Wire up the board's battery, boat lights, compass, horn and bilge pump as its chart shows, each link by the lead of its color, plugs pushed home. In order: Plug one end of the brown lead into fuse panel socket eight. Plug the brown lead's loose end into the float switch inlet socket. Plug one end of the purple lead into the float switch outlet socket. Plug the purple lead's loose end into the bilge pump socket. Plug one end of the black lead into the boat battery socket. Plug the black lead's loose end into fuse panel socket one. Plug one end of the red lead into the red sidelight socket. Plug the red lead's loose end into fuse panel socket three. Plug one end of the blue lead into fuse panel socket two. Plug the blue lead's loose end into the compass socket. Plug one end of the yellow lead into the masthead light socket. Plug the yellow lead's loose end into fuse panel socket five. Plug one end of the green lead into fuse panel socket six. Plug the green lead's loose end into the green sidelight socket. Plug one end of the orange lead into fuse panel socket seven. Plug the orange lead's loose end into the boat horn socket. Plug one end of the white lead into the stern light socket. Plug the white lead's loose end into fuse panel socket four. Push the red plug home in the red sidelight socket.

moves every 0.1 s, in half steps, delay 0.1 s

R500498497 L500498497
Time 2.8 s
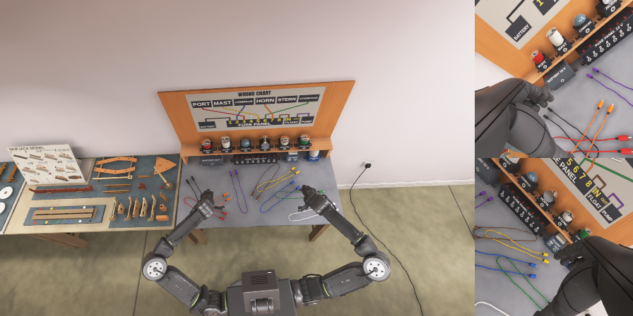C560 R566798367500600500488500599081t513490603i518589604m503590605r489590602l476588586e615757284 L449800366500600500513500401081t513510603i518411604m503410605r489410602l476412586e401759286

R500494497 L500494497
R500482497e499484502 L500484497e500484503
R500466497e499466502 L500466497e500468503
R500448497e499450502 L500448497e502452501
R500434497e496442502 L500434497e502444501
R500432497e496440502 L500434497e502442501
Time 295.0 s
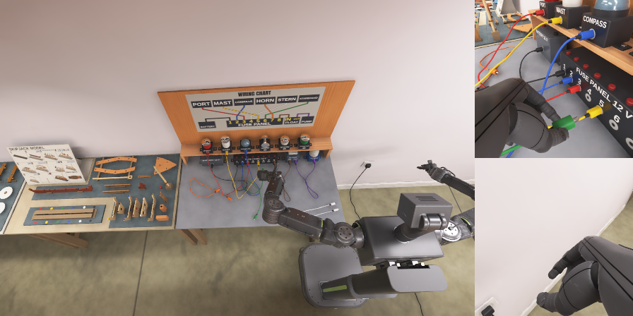C560 R765856436467581548591514539012t513522605i513557606m505536562r491533556l482533550e774782341 L520859438510581557599492494002t514470604i513450605m506462552r491463547l482465543e525781346

L513568575
L509542563
L507520542t501480491
L504508522
hold
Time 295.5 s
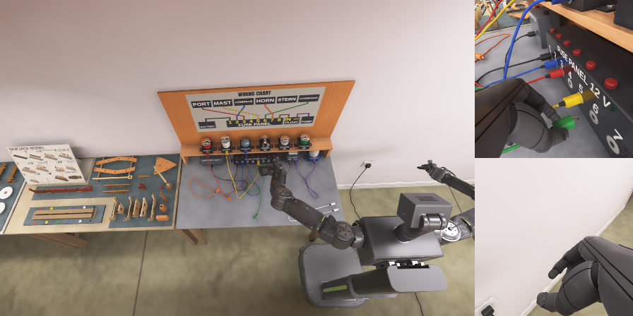C560 R765856436467581548591514539012t513522605i513557606m505536562r491533556l482533550e774782341 L522871451507584554600491501002t514470604i513449605m506462552r491463547l482465543e537791364

Lt501486495i502514495
Lt500492497i501509497
hold
hold
hold
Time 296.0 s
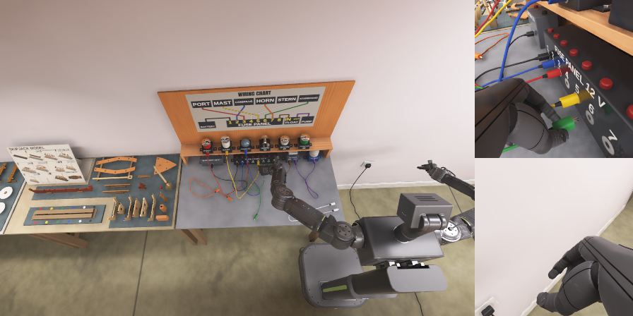C560 R765856436467581548591514539012t513522605i513557606m505536562r491533556l482533550e774782341 L522871452506584554600491502003t513471604i513449605m506462552r491463547l482465543e538792365

L501498498
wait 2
L503500510t500492498i501508498
L503502517t500493499i501507498
L503502520i501506498m500500501r500501501
L501500516t501493498l500500501
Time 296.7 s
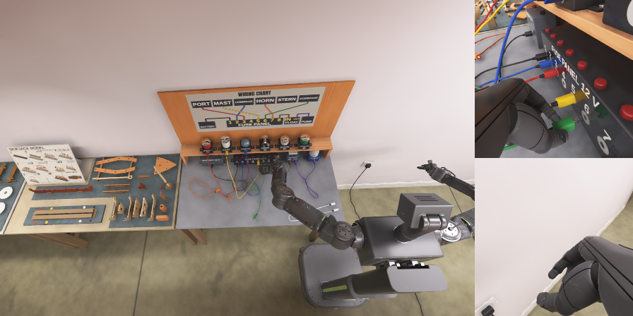C560 R765856436467581548591514539012t513522605i513557606m505536562r491533556l482533550e774782341 L523872454507584554600491501003t513472605i513449605m506462552r491464547l482465543e539793366

L502500514i501505498m500500502
L499498512t501494498r500500501
Lm500501502l501501501
L501498506t501495499r500500501
hold
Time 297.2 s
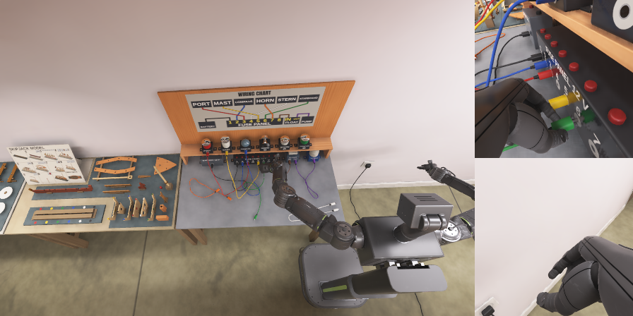C560 R765856436467581548591514539012t513522605i513557606m505536562r491533556l482533550e774782341 L523872456506584554600491502003t513471604i513448605m506463555r492464548l482466544e542794369

Lt502493498i501507498
Lt502492498i501508498m500499499r500500499l500499500
Lt502491497i501509497l500499499
Lt503487496i502513496
L503498502t504478491i504522491
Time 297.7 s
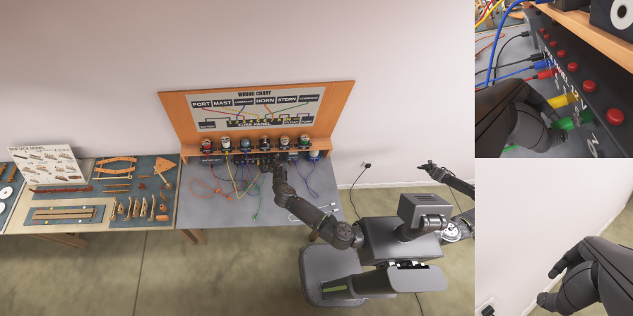C560 R765856436467581548591514539012t513522605i513557606m505536562r491533556l482533550e774782341 L523872456506584554600491502002t512471604i513449605m506462554r492464548l482465544e542794369

L507496505t505472486i506528486m500500499
L511496508t505472486i506528485
L514496512r500499499
L512496514
L507498515
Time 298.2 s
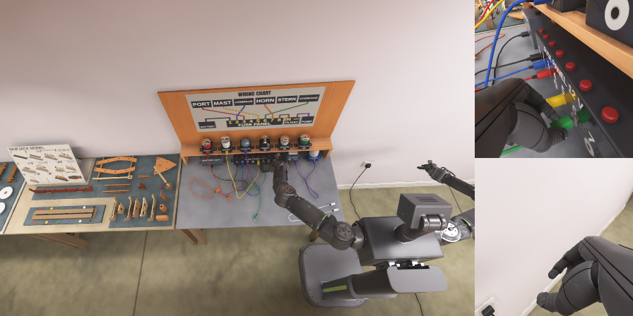C560 R765856436467581548591514539012t513522605i513557606m505536562r491533556l482533550e774782341 L524872457506584554600491502001t513469604i513449605m506462553r492464548l482465543e543794369

L502498514
L497500515
L500500514
L501500516
L505500513
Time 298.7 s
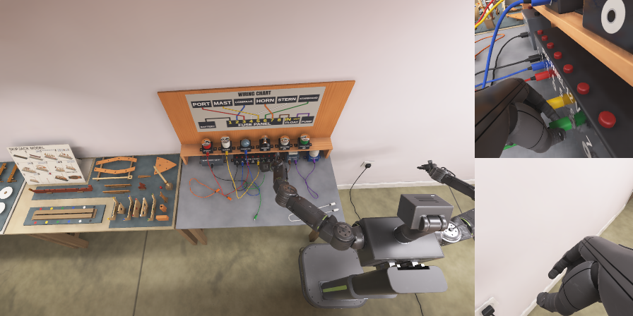C560 R765856436467581548591514539012t513522605i513557606m505536562r491533556l482533550e774782342 L523871458506584554600492502001t511469604i513449605m506462553r492464547l482465543e544795370

L507500510
hold
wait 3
L503498502t504486495i503516494
L500498497t500501500i500501500
L498498496i500499500e498494499
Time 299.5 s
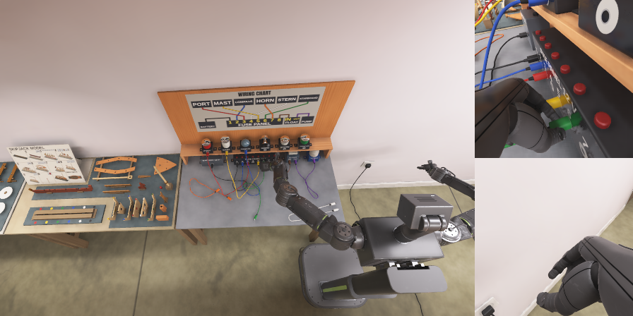C560 R765856436467581548591514539012t513522605i513557606m505536562r491533556l482533550e774782342 L523871459506584554600492502001t511468604i513448605m506462553r492464547l482465543e544795371

L496496495t500502500i500499500
L496486488t500502500i500499500
L497472476t500503500i500499500
L501454457500506500500t500503500i500497500
L514440439502514501500t501505500i500498499m500500502r500501502l500500501
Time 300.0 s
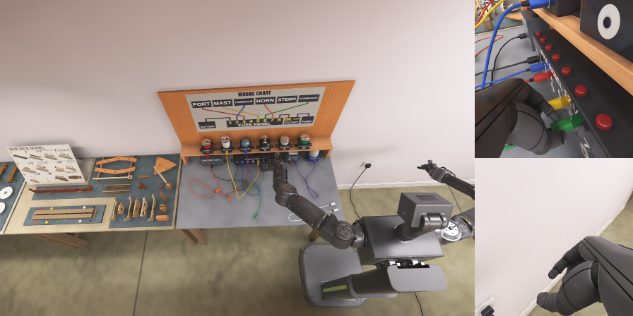C560 R765856436467581548591514539012t513522605i513557606m505536562r491533556l482533550e774781342 L523870458506584554600492501005t511472604i513445605m506462553r492464547l482465543e542793369

L541432428502532501500t501505501i500499500m500500505r500501503
L569428426503552502500t501504501r500502505l500502504
L591428427503568502500m499500505r500500503l500501503e438454405
L602430428503576502500t501501500m499500502r500499503
L610434428503582502500m500500502r500500502l501501502
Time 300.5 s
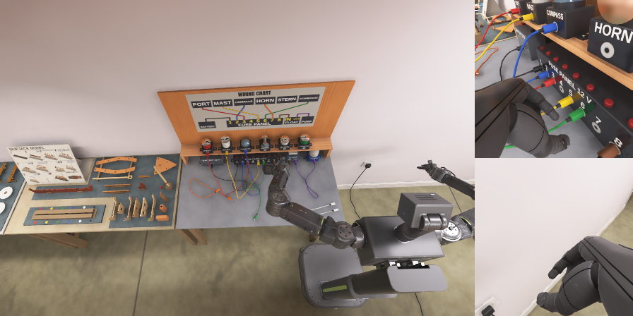C560 R765856436467581548591514539012t513522605i513557606m505536562r491533556l482533550e774781342 L531857445517583553598494479012t512478605i513443605m506463558r492465552l482467546e529784354

L612438428503584502500m500500502l501501503
L614442429503584502500
L613446430504584501500r500500501
L613452430506584499500m500500501r500500501
L612456432506584499500
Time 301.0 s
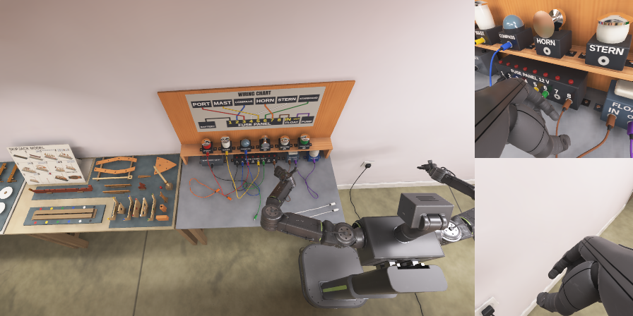C560 R765856436467581548591514539012t513522605i513557606m505536562r491533556l482533550e774781342 L553846431540583538573496432012t512478604i513443605m505463561r492465554l482467550e521779336

L605462437506578499500r500501501
L594468444506570499500
L577476454506558499500
L557482464504544498500
L536488477504528498500
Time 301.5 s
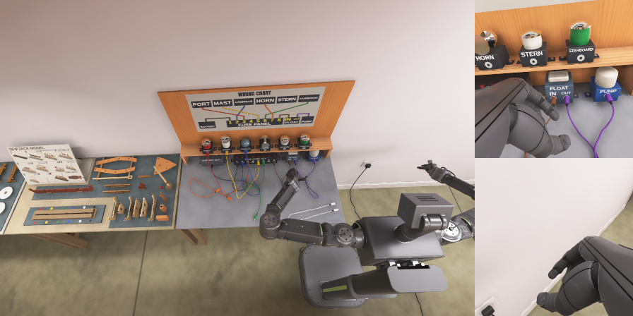C560 R765856436467581548591514539012t513522605i513557606m505536562r491533556l482533550e774781342 L573839419554583517531499405012t512478604i513443605m505463562r492466555l482467550e520779328

hold
hold
hold
hold
hold
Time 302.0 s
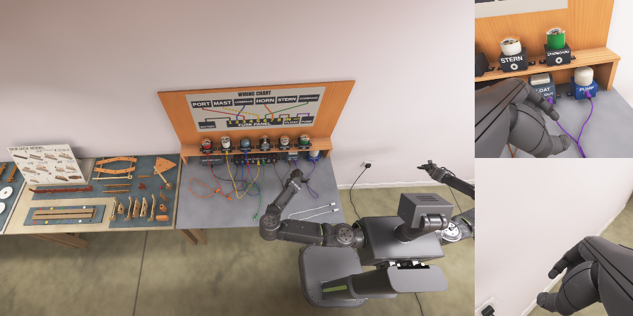C560 R765856436467581548591514539012t513522605i513557606m505536562r491533556l482533550e774781342 L578837416556582512520501402012t512478604i513443605m505463562r492466555l482467550e520779327

B500502500
B499507500
B498516500
B497525500
B497533500
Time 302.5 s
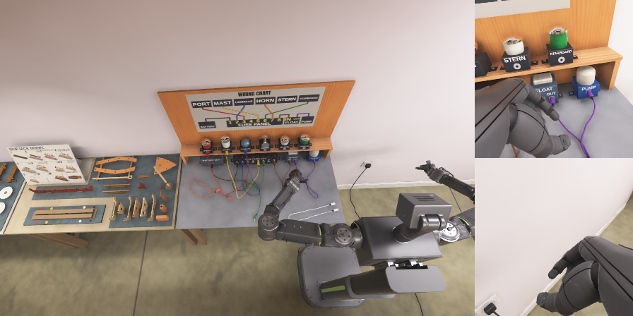C560 R761857436467581548591514539012t513522605i513557606m505536562r491533556l482533550e771781341 L575837415556582512519501402012t512478604i513443605m505463562r492466555l482467550e516779326

B496540500
B495547501
B494554501
B493559500
B493564500
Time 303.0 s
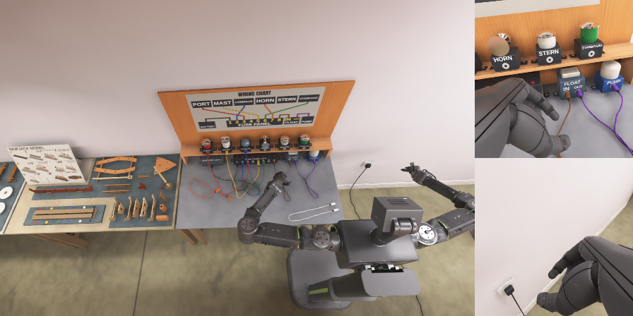C560 R737856433467581548591514539012t513522605i513557606m505536562r491533556l482533550e749781339 L550837412556582512520500402012t512478604i513443605m505463562r492466555l482467550e494779324

B493567500
L498500499 B493570501
B492572501
B492572500
B492571500
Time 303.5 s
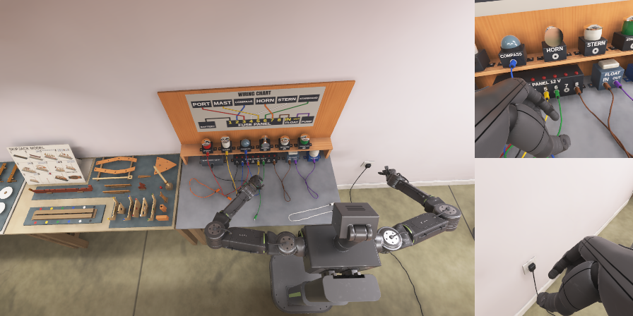C560 R700856429467581548591514539012t513522605i513557606m505536562r491533556l482533550e713781335 L513837408556582512520500402012t512478604i513443605m505463562r492466555l482467550e459779319

B492570501
B493568501
B493564500
B494559500
B494553500
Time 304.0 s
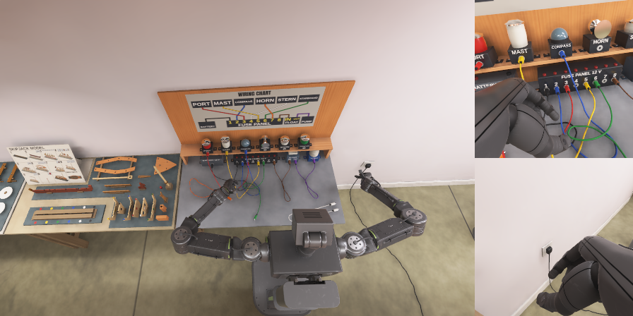C560 R664856424467581548591514539012t513522605i513557606m505536562r491533556l482533550e677781330 L477838403556582512520500402012t512478604i513443605m505463562r492466555l482467550e422779314

B495547500
B495540500
B496533501
B497525501
B499516500
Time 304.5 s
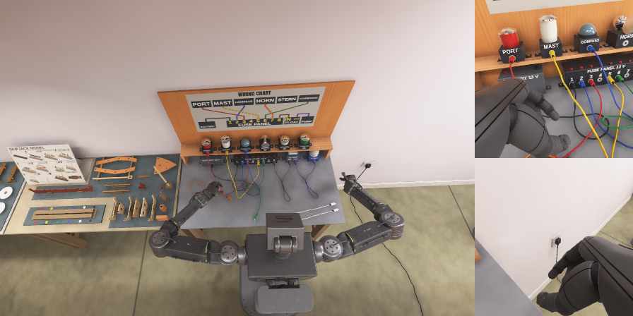C560 R642856421467581548591514539012t513522605i513557606m505536562r491533556l482533550e653781327 L455837400556582512520500402012t512478604i513443605m505463562r492466555l482467550e399779311

B500507500
hold
hold
hold
hold
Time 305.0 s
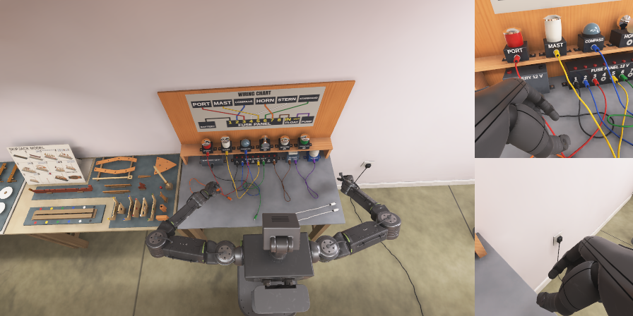C560 R639856421467581548591514539012t513522605i513557606m505536562r491533556l482533550e649781327 L453837400556582512520500402012t512478604i513443605m505463562r492466555l482467550e395779311

hold
hold
hold
R478498489500488500500
R452496478501474498500t500498500i500502500
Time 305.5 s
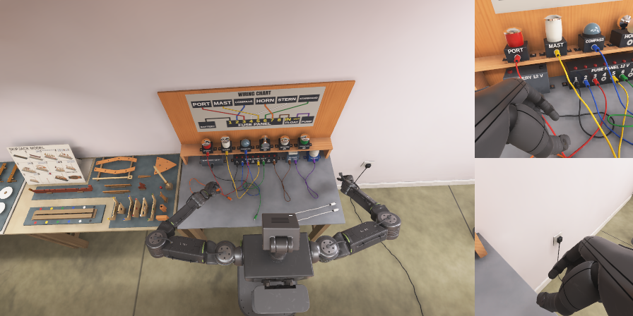C560 R639856421467581548591514539012t513522605i513557606m505536562r491533556l482533550e649781327 L453837400556582512520500402012t512478604i513443605m505463562r492466555l482467550e395779310

R417494466501456498500
R394492457502444497500
R372492449504432498500
R360494442504424498500
R350496438504420498500
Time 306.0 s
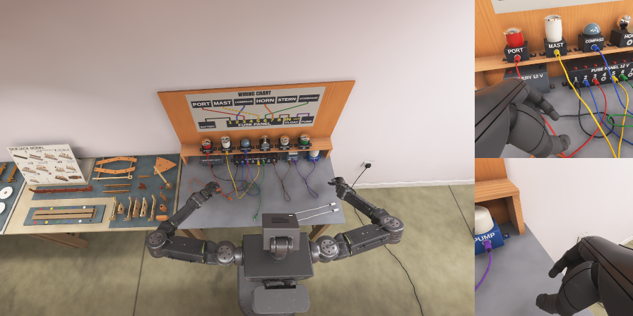C560 R621855414455581536574512566015t513520605i513558606m505536562r491533556l482532550e650781322 L453837400556582512520500402012t512478604i513443605m505463562r492466555l482467550e395779310

R346496438504418498500
R343496438504418498500
R343498438504416501500
R343500438504416501500
R341502437504416501500e478488570
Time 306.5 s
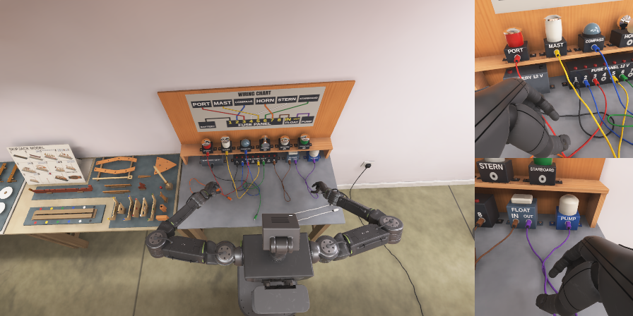C560 R590855402444582510529508595015t513520605i513559606m505536562r491533556l482532550e650782323 L453837400556582512520500402012t512478604i513443605m505463562r492466555l482467550e395779311

R341504437504418501500e464480592
R343506438504418501500e451478607
R343510438503418502500e437476620
R343512438505418503500e418476630
R341514437505418503500
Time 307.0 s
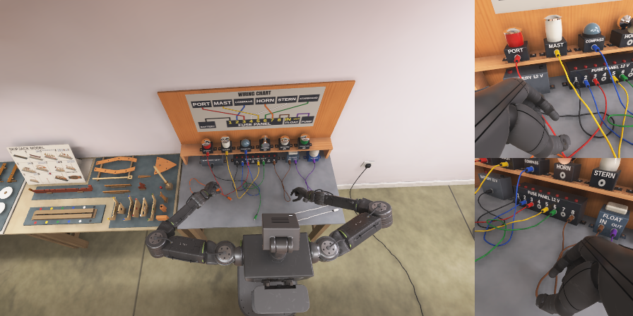C560 R559856390446582481474505596015t513520605i513559606m505536562r491533556l482532550e644779339 L453837400556582512520500402012t512478604i513443605m505463562r492466555l482467550e395779311

R341514437505418503500
R340516436503418502500
R343516438503418502500
R353518441502424504500
R370522448502434504500
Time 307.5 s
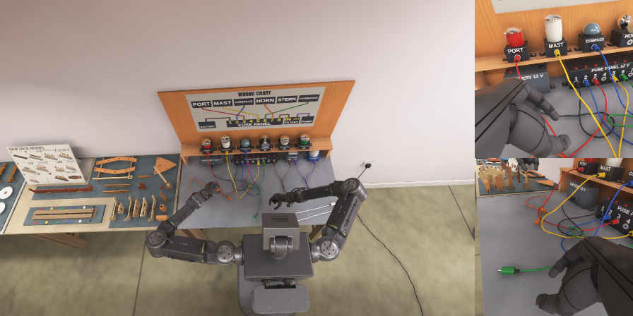C560 R529859378462582457427502569015t513520605i513559606m505536562r491533556l482532550e619774366 L452837400556582512520500402012t512478604i513443605m505463562r492466555l482467550e395779311

R402526458502450504500
R435530471503466502500
R466522483502482501500
hold
R496506495
